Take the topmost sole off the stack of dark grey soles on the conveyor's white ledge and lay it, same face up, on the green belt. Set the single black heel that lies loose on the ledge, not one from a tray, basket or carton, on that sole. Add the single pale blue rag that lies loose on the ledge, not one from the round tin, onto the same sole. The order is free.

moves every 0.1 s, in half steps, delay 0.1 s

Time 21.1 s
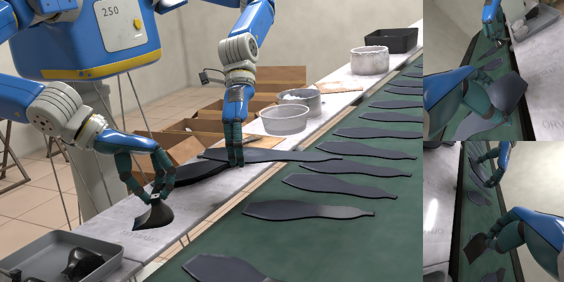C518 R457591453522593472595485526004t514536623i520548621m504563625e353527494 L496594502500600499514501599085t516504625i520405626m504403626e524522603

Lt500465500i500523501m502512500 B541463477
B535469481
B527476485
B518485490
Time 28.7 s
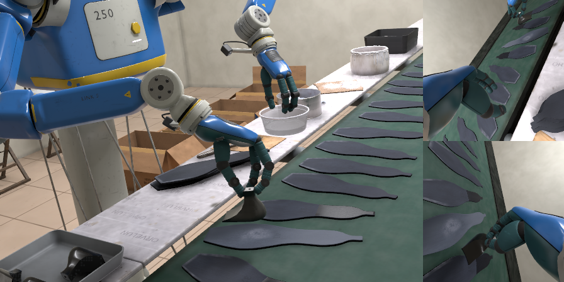C518 R501592455510593464599494512005t515535624i520549622m504562625e390548468 L527586563500600499448501586044t515482624i521424625m504423625e535500657

R533496524499502501500t498522491i500496498 L516496552500486500500e470470535
R527500518t497516494i500500501m501485493 L514496545500488500500e469480537
R528498520t497515494i500501500 L514496551500488500500e465480535
R527498518i500502501 L518494566500482500500e462458530
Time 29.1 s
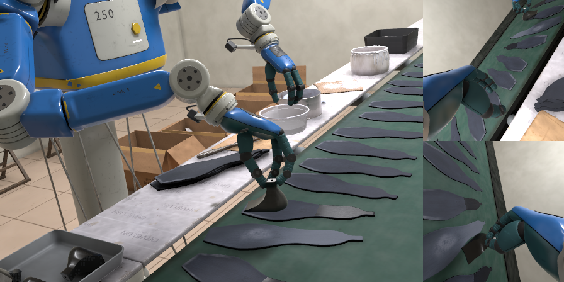C518 R510592461508593463599496511004t515536624i521548622m504562625e399550470 L532585575500600499440501580044t515482624i521424625m504423625e528493665

R527496521499502501500t497514494 L524494583500478500500
R518496516 L530494598501474499500
R510496510 L534494607503470500500
Rt497516494i500499499 L535494615501468501500
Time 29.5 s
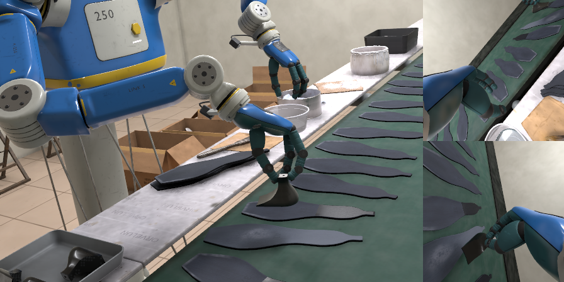C518 R515592465507592463599496510005t515535624i521549623m504562625e405551471 L536585589501600499430501572044t515482624i521424625m504423625e521480669

R497498500t498517494 L535494617500466500500
L535494620500466500500
Rt498519493i500498499 L537494619500466500500
Rm501484492 L538494620500468500500
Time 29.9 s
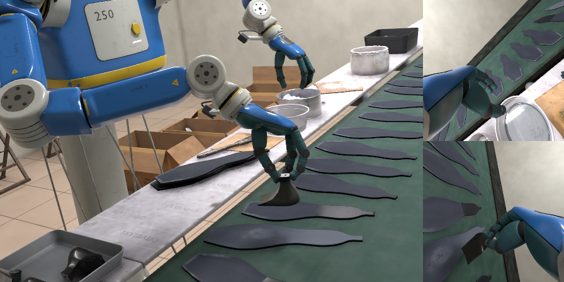C518 R516592465507593463599496510005t515535623i521549622m504562625e406551472 L544584611500600499417501555044t515482624i521424625m504423625e514465667

L538496620500468500500
L537496619500466500500
L538498620501466499500
L537500619501466499500
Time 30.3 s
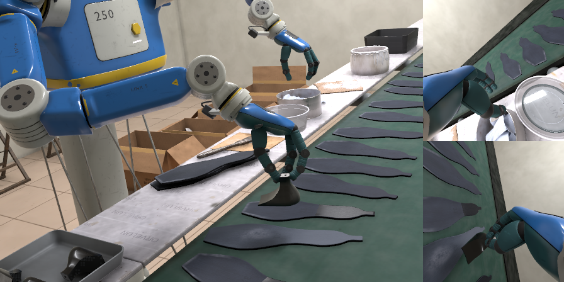C518 R516592465507593463599496510005t515536624i521549622m504562625e406551472 L551584633500600499407500536044t515482624i521424625m504423625e508460668

L537504619501466501500
L537508619501468501500e486520525
L538512617500472500500e482532535
L537516616501478499500e477542542
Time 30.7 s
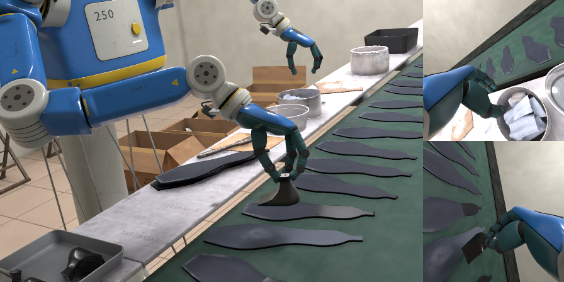C518 R516592465507593463599496510005t515536624i521549622m504562625e406551472 L559585656500600500401500515044t515482624i521424625m504423625e505461671

L535520617501480499500e480550542
L531522610501482499500e480554540
L530524600501484499500e482558535
L525520585501488499500e484556530
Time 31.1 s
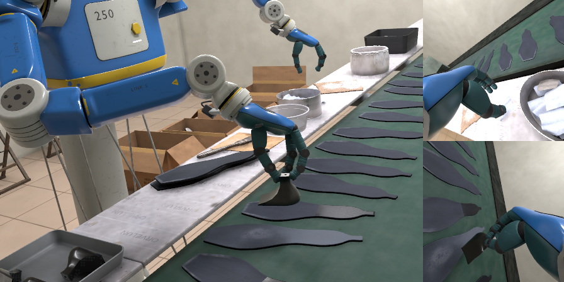C518 R516592465507592463599496510005t515536624i521549622m504562625e406551472 L567589677500600500400500501044t515482624i521424625m504423625e500470680

L520516565500490500500e484548524
L510510541
L504504518500496500500
hold
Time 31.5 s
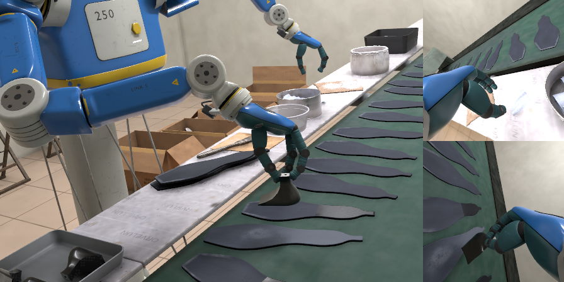C518 R516592465507592463599496510005t515536624i521549622m504562625e406551472 L571593691500600500400500494044t515482624i521424625m504423625e497480685

hold
hold
hold
hold
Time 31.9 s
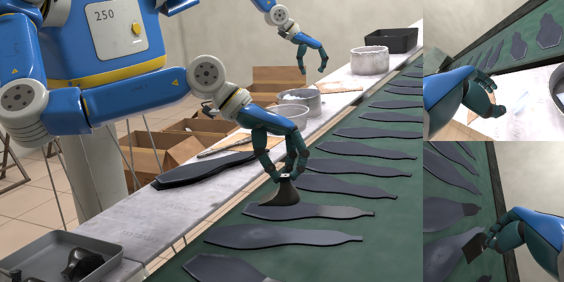C518 R516592465507593463599496510005t515536624i521549622m504562625e406551472 L571594691500600500400500494044t515482624i521424625m504423625e497480685

R496496499 L496496499
L494494497
R494498497
R496498499
hold
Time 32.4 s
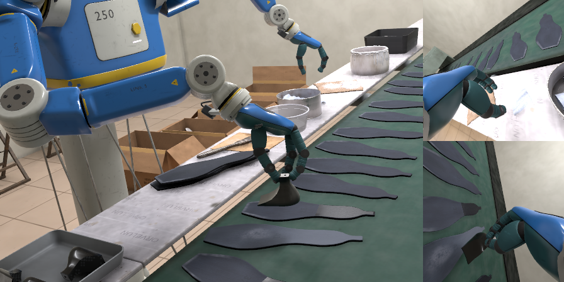C518 R515592465507592463599496510005t515536624i521549622m504562625e406551472 L571593691500600500400500494044t515482624i521424625m504423625e497480685

hold
R497512500500498500500 L499506496500494500500
R499526499 L499518490500488500500
R497544497 L499534484500480500500
